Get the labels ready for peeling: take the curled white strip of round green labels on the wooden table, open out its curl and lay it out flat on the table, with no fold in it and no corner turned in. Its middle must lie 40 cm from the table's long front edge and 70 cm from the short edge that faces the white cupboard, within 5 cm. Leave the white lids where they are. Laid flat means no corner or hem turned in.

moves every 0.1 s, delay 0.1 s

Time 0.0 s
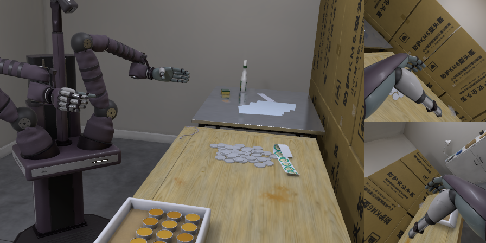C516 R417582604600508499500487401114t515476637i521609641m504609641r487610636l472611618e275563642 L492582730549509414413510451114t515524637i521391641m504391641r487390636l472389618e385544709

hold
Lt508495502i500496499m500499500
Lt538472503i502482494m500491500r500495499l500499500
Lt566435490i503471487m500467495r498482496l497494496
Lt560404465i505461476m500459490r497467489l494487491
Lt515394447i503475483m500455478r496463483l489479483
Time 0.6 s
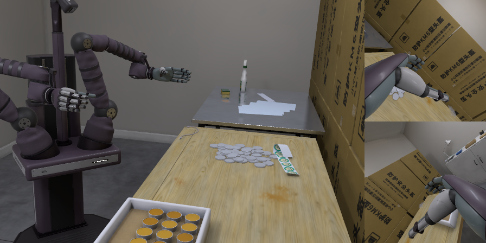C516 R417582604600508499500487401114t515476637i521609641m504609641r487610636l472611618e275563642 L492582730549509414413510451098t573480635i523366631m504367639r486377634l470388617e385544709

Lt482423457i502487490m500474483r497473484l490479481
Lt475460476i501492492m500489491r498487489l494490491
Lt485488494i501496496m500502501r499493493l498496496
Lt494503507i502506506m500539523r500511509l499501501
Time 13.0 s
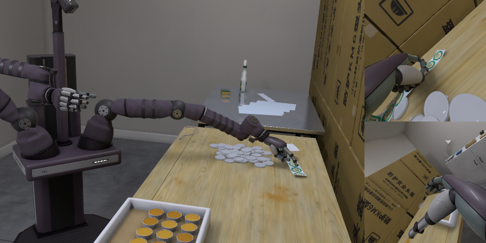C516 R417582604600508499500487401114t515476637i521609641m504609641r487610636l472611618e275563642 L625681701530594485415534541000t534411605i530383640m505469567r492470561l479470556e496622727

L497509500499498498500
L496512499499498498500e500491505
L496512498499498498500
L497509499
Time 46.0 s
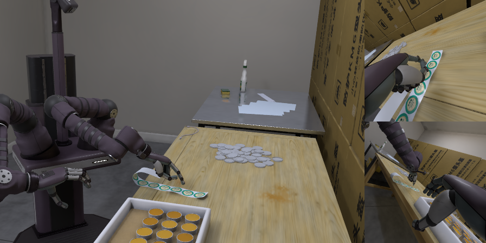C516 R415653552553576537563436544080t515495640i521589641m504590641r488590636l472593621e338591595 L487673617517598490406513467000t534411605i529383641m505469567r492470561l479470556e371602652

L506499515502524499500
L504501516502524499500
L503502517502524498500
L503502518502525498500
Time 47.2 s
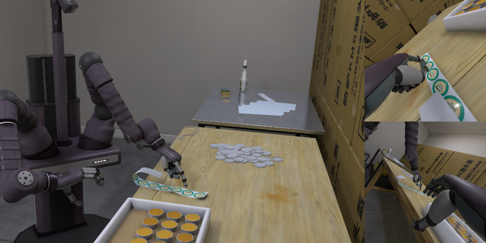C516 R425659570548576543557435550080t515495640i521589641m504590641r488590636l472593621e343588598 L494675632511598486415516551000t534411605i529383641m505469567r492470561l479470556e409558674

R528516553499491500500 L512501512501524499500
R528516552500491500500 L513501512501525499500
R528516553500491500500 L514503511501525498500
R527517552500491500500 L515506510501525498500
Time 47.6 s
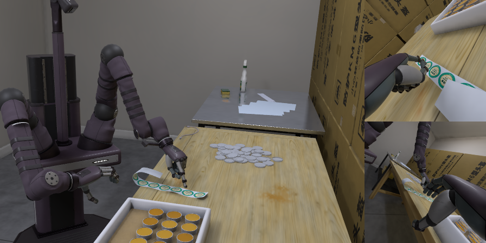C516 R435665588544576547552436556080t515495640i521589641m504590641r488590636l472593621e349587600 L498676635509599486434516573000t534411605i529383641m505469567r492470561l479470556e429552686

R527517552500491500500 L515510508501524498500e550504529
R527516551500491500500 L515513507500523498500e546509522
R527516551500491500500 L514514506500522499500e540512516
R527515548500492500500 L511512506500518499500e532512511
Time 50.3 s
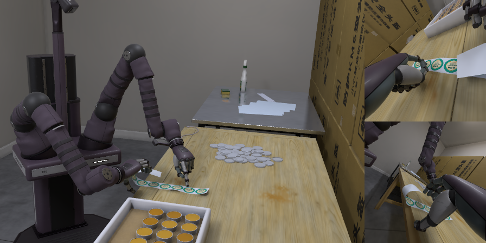C516 R461668622535574557540433563078t509496640i521589641m504590641r488590636l472593621e368590607 L504681644507596474453526584000t534411605i529384640m505469567r492470561l479470556e450555698

R510493526502500498500t505499500 L500512500494503501500
R509496527t505498500 L499510500
R507499528 L500508500
R506501528
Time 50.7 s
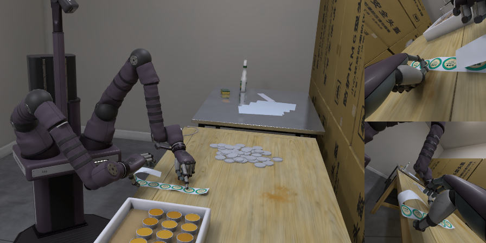C516 R465666631537572559538431561079t514495640i521589641m504590641r488590636l472593621e369589609 L505684643505595468455531584000t534411605i530382640m505469567r492470561l479470556e454559696

R505502529
R504503529 Li499502501
R499504526e500499501 Li499503501
R491505522
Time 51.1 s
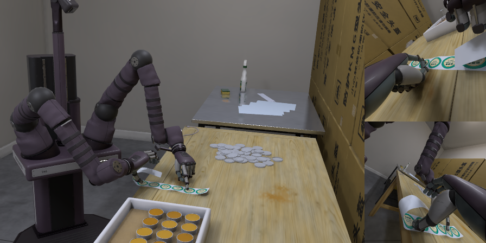C516 R467667640537572559538431561079t515495640i521589641m504590641r488590636l472593621e371587610 L505685643505594467455532584000t534411605i530380639m505469567r492470561l479470556e454559696

R483508516 Li498504502
R478510511 L498501501i498504502
R480515507499500501500 Li498505502
R486520504498500502500
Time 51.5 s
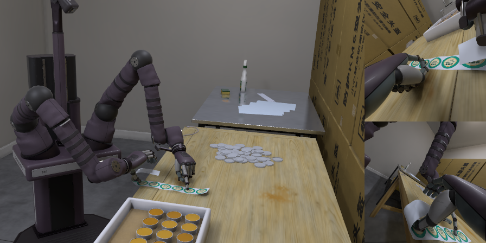C516 R462670646537572558538431561079t515495640i521589641m504590641r488590636l472593621e368586609 L505685643505594466455532584000t534411605i530380639m505469567r492470561l479470556e454559696

R496523503497499502500
R506522501496499502500 Li499506502
R512517500
R514512499497500501500 Li499506503
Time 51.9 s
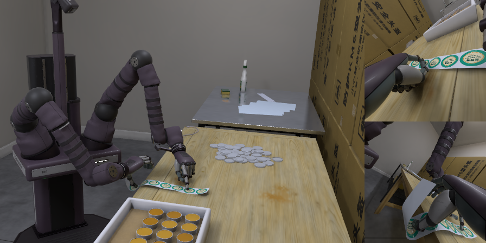C516 R461678646535575556540434564079t515495640i521589641m504590641r488590636l472593621e371589609 L505685643505594466455532583000t534411605i529381639m505469567r492470561l479470556e454559696

R511509499 Li499507503
hold
hold
Li499507502
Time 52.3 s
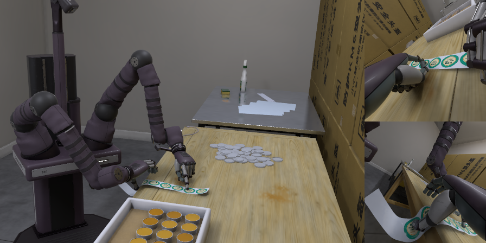C516 R465681646534576555540435565079t515495640i521589641m504590641r488590636l472593621e373592610 L505685643505594466455533583000t534411605i530381640m505469567r492470561l479470556e454559696

hold
Li499507502
Li499508503
hold
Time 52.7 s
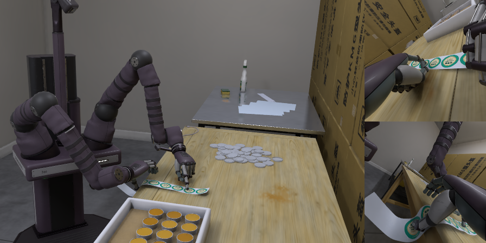C516 R465681646534576555540435565079t515495640i521589641m504590641r488590636l472593621e373592610 L505685643505594466455533583000t534411605i530382640m505469567r492470561l479470556e454559696

R499499500
R498499499
hold
hold
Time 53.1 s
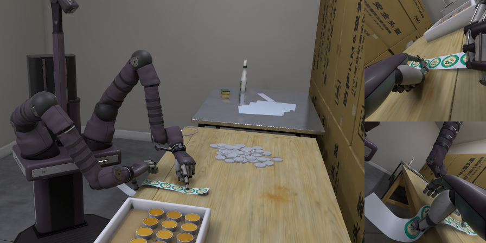C516 R465681646534576555540435565079t515495640i521589641m504590641r488590636l472593621e373592610 L505685643505594466455533583000t534411605i530382640m505469567r492470561l479470556e454559696

Li499508502
hold
Li499508502
hold
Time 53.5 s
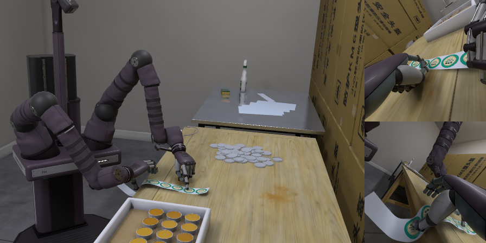C516 R464681645534576555540435565079t515495640i521589641m504590641r488590636l472593621e373592610 L505685642505594466455533583000t534411605i530383640m505469567r492470561l479470556e454559696

hold
Li498508503
L499502501
R500499500 L506503500
R501499500 L514504498
L521504498
L523504498i498506502
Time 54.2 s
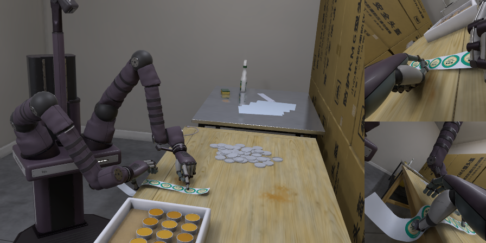C516 R465681645534576555540435565079t515495640i521589641m504590641r488590636l472593621e373592610 L507685642505594465456533583000t534411605i530384640m505469567r492470561l479470556e456561696

L523504498i497506502
L523504499
R499497500 L523504498i496506502
R499496500 L523504499i496505502
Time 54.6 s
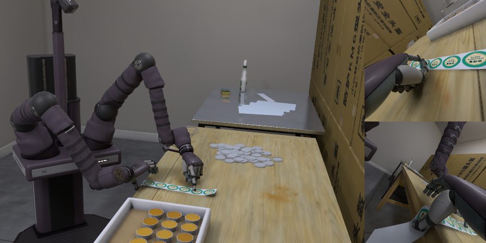C516 R465681645534576555540435565079t515495640i521589641m504590641r488590636l472593621e373592610 L515685640505594465456533583000t534411605i531383640m505469567r492470561l479470556e459563695

R499495501 L523503498e507509492
L523503498i496505503
R500497501 L523503498i496506503
L523503498
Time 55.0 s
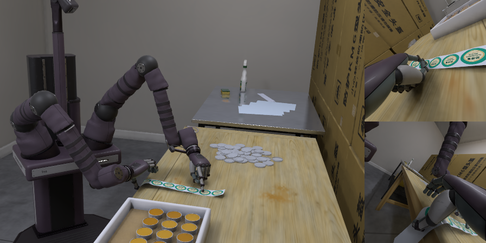C516 R465680645534576555540435565079t515495640i521589641m504590641r488590636l472593621e373591610 L523685639505594465456533584000t534411605i530381640m505469567r492470561l479470556e462566694

R499500500 L522503498
R497502501 L522503498
R496503501 L522503499i497508502
R495504501 L522503499
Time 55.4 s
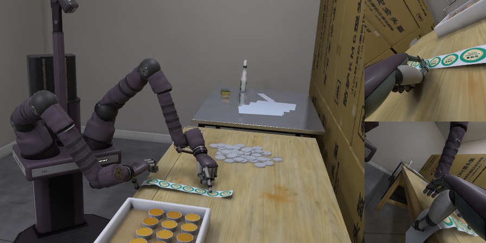C516 R464680645534576555540435565079t515495640i521589641m504590641r488590636l472593621e373591610 L530685637505594465456533584000t534411605i529381640m505469567r492470561l479470556e465569694

L523504499
L523504498i497507502
L523504498
L522503498
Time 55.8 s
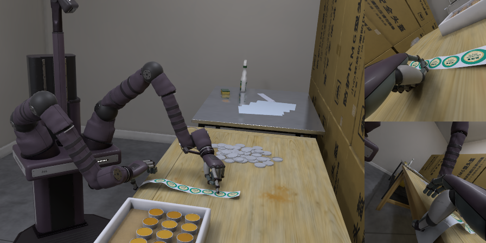C516 R464681646534576555540435565079t515495640i521589641m504590641r488590636l472593621e373591609 L538685636505594465456533583000t534411605i529383640m505469567r492470561l479470556e468573693

L522503498
L522503498
L522504498
L522504498i498506502
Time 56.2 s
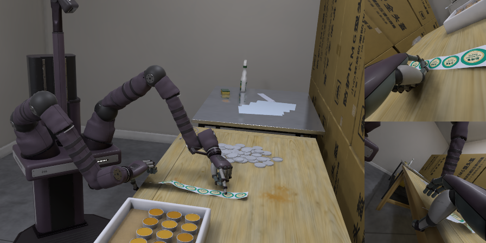C516 R464681646534576555540435565079t515495640i521589641m504590641r488590636l472593621e373591609 L546685635505594465456533584000t534411605i529383640m505469567r492470561l479470556e471577693

L522504498
L522504499i498506503
L516503499i498506503
L509503500
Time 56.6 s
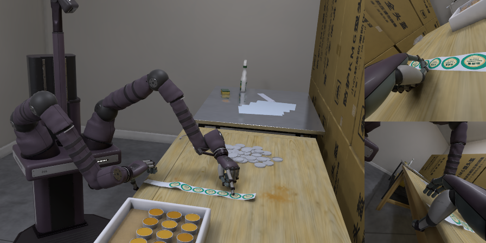C516 R464681646534576555540435565079t515495640i521589641m504590641r488590636l472593621e373591609 L553685633505594466456533584000t534411605i529382640m505469567r492470561l479470556e474581693

hold
hold
hold
R490495494500501500500 L509504498503499500500i498508502
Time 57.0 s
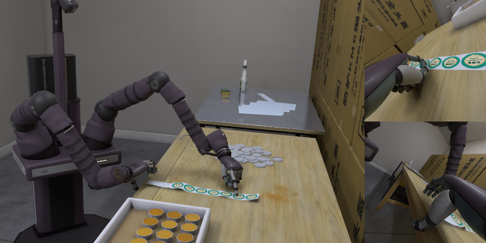C516 R464681646534576555540435565079t515495640i521589641m504590641r488590636l472593621e373591609 L555685633505594465456533583000t534411605i530382640m505469567r492470561l479470556e475582692

R480489488500503500500t500498500i500502500m500502500r500502500l500502500 L520504494503499499500
R472482479500504500500 L531504490503499497500i497507502e511527489
R470476474500505500500t500495500i500505500m500505500r500505500l500505500 L537504488502499496500
R473470469500506500500 L540504487502499496500
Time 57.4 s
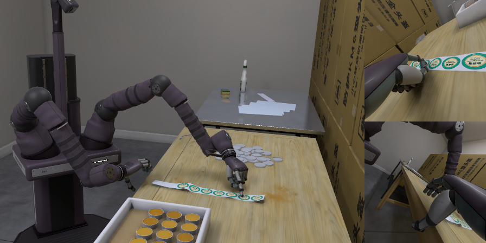C516 R456676640536576553543436563085t515492640i521592641m504592641r488593636l472596621e365585608 L563685630508594466457534583000t534411605i530383640m505469567r492470561l479470556e478588691

R477466466500506501500t500495500i500505500m500505500r500505500l500505500 L542504486502499496500i497506502
R481463464500507501500t500495500i500505500m500505500r500504500l500504500 L542504487502499496500
R483463462500507500500t500495500i500505500m500505500r500505500l500504500 L541504487501499496500i498505502
R485462461500507500500t500495500i500505500m500505500r500505500l500504500 L537504488501499496500
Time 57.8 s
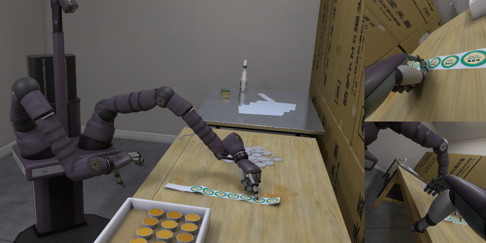C516 R449665628540577550548436560098t515485640i521599641m504599641r488599636l472602621e355576609 L578685625512593465459536583000t534411605i529383640m505469567r492470561l479470556e483602690

R486462461500506500500t500496500i500505500m500505500r500506500l500504500 L533504489501499496500
R486462461500507500500t500495499i500506500m500506500r500506500l500505499 L527503491
R486462461501507500500t500495499i500506500m500506500r500506500 L521503493
R486462461501507500500t500495498i500506500m500506500r500505500l500504498 L513503495501499498500i499505502
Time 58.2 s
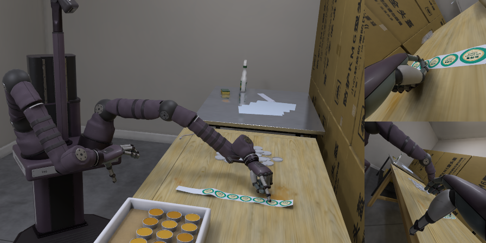C516 R445652614544577546553436556112t515479639i521606641m504606641r488607636l472607620e347570611 L588685621515592465460538583000t534411605i529383640m505469567r492470561l479470556e487618691

R487464462500506500500
R490475473500504500500
R495486486 L499503500502499500500
R498495496500501500500
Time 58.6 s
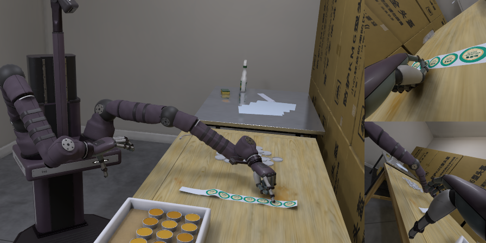C516 R441643605547577544556436553114t515475637i521610641m504609641r488610636l472611618e343568612 L590685620517592465460539583000t534411605i529383640m505469567r492470561l479470556e488622692

hold
Li499505502
hold
L498501500
L498498500i499505502
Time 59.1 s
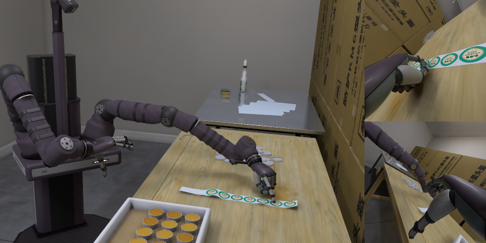C516 R441642604547577544556436552114t515475637i521610641m504609641r488610636l472611618e342567612 L590685620517592465460539583000t534411605i529383641m505469567r492470561l479470556e488622692

L498495500
L498491500i500504501
L499486500
L499479500
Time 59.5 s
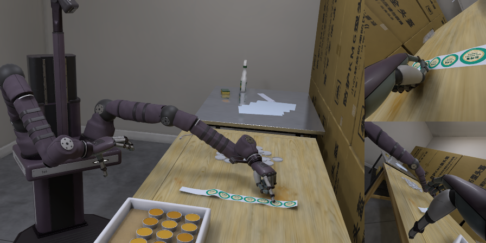C516 R441643604547577544556436552114t515475637i521610641m504609641r488610636l472611618e342567612 L590684620516593466459538583000t534411605i529387642m505469567r492470561l479470556e488620691

L496473503500499499500i500497499
L489469507498497499500i500496499
L481465511497495498500i500496499
L474462515496493498500
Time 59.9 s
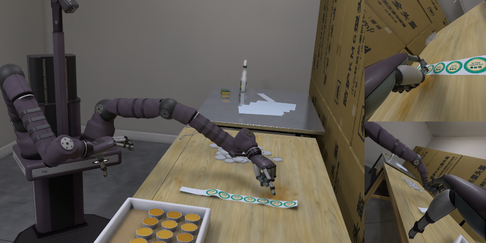C516 R442643604547577544556436552114t515475637i521610641m504609641r488610636l472611618e342567612 L589676622518592465458539582000t534411605i529384641m505469567r492470561l479470556e486612691

L469461519496492497500
L465464524496491497500
L463467529497491497500e467437509
L462472533497491497500
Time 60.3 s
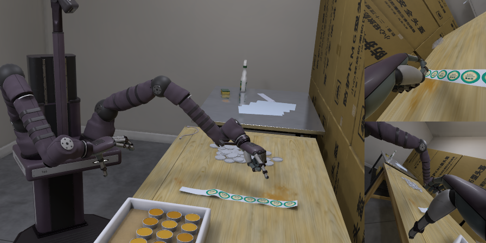C516 R441643604547577544556436552114t515475637i521610641m504609641r488610636l472611618e342567612 L578662629526589462451546574000t534411605i529383641m505469567r492470561l479470556e475581693

L463474535497491497500
L463476537497491497500
L463477537497491497500
L463478538497491497500
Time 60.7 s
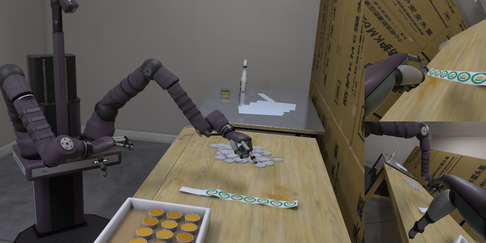C516 R441643604547577544556436552114t515475637i521610641m504609641r488610636l472611618e343567612 L566654642533586461446551567000t534411605i529383641m505469567r492470561l479470556e464565699

L463478537497491497500
L464478537497491497500e467468527
L464477537497491497500e467471530
L465477537497491497500
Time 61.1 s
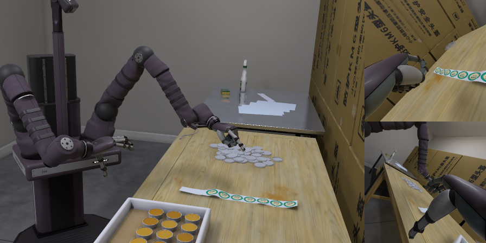C516 R441643604547577544556436552114t515475637i521610641m504609641r488610636l472611618e343567612 L555646654540583461441556558000t534411605i529383641m505469567r492470561l479470556e453553709

L468479533497491498500
L479486523
hold
L497498504500499500500
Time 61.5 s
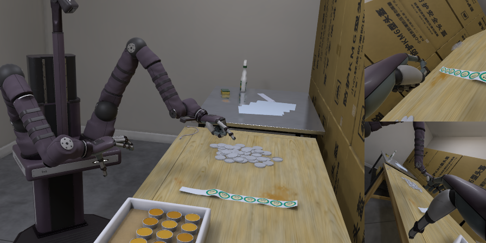C516 R441642604547577544556436552114t515475637i521610641m504609641r488610636l472611618e343567612 L547641663545581462438559552000t534411605i529383641m505469567r492470561l479470556e446548720

hold
hold
hold
hold
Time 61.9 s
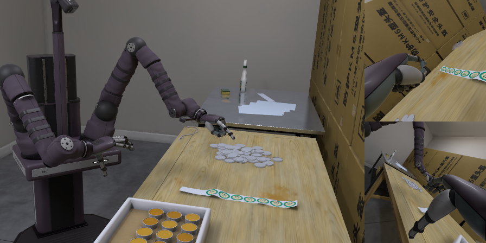C516 R441643604547577544556436552114t515475637i521610641m504609641r488610636l472611618e343567612 L547641663545581463438558552000t534411605i529383641m505469567r492470561l479470556e446548720

hold
hold
hold
hold
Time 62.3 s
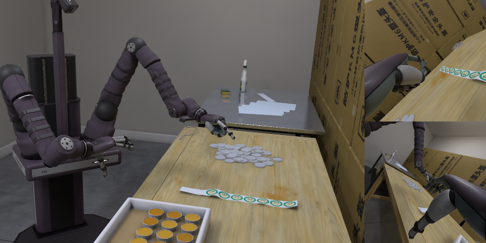C516 R441643604547577544556436552114t515475637i521610641m504609641r488610636l472611618e343567612 L547641663545581463438558552000t534411605i529383641m505469567r492470561l479470556e446548720

done
